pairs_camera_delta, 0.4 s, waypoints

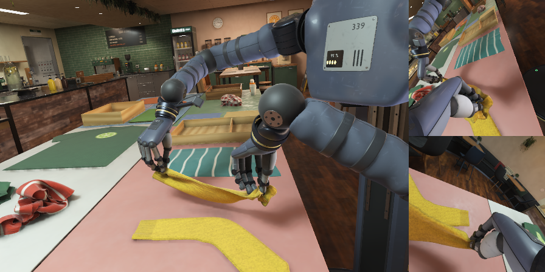R -118 87 758, 10 95 28, -59 28 -76, 0, tips 15 36 124, 21 49 125, 6 49 125, -12 47 122, -27 49 109. L 123 110 596, 10 95 28, 33 24 -91, 0, tips 14 -41 125, 21 -52 126, 2 -50 125, -13 -47 122, -28 -49 109. Base. Camera 1203, -10 -95 -28

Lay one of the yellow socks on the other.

R: position x=+10 y=+46 z=-52 rotation rx=-0.2 ry=-2.6 rz=-0.8 thumb thumb_x=+5 thumb_y=+42 thumb_z=-23 index index_x=-3 index_y=-24 index_z=-13 middle middle_x=-1 middle_y=-11 middle_z=-6 ring ring_x=+0 ring_y=+0 ring_z=+0 little little_x=+0 little_y=+1 little_z=+0 | L: position x=+13 y=+42 z=-36 rotation rx=-0.2 ry=-2.9 rz=-0.8 thumb thumb_x=+7 thumb_y=-44 thumb_z=-26 index index_x=-3 index_y=+27 index_z=-13 middle middle_x=+3 middle_y=+12 middle_z=-7 ring ring_x=+0 ring_y=-1 ring_z=+0 little little_x=+0 little_y=+0 little_z=+0 | base forward=+0 left=+0 turn_left=+0.0
